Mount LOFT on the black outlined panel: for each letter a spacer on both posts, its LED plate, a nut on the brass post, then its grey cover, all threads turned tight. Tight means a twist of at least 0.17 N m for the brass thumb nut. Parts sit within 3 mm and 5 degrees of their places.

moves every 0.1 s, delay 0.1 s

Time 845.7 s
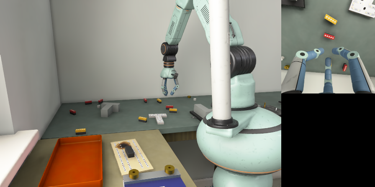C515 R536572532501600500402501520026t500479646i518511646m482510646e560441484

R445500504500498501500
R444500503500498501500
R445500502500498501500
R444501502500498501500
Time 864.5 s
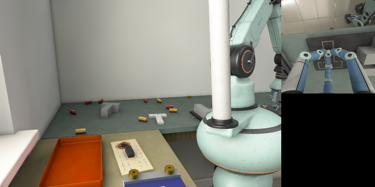C515 R685584503500600500409500541012t500486646i513508646m488507646e637451483

R500511500
R500510500
R500507500
R500503500
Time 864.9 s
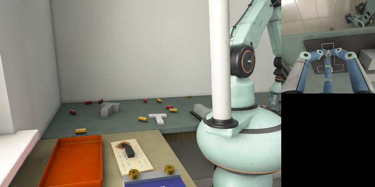C515 R685588503500600500409500541012t500486646i513508646m488507646e639453484

hold
R500500500
hold
Rt500505497i494496497m505496497
R500499500t500502499i498499499m502499499
R500498500t500499500i501501500m499501500
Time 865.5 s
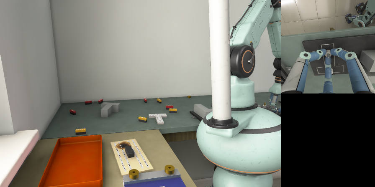C515 R685588503500600500409500541013t500485646i513508646m488507646e639454484

R500496500t500497500i503502500m497502500
R499492500t500495500i504502500m496502500
R498484502t500483500i515508500m485508500
R494477506t500482500i515508500m484509500
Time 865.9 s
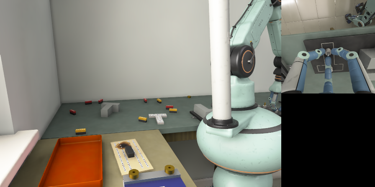C515 R684585504500600500409500541027t500478646i519511646m482510646e637451483

R485475516t500487500
R475477526i505503500m494504500
R467484532
R462491535
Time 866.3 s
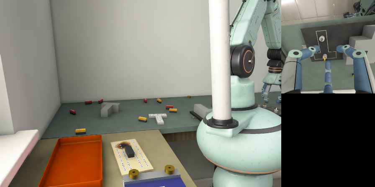C515 R675575514501600500409501541053t500465646i530517646m470517646e626445484

R459496535
R457498533
R456500531
R455500529500501501500
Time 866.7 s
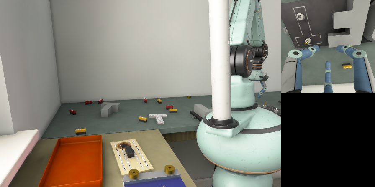C515 R657574528501600500409501541054t500465646i530517646m470518646e615444490

R453500526
R451500523
R450500520
R451500517
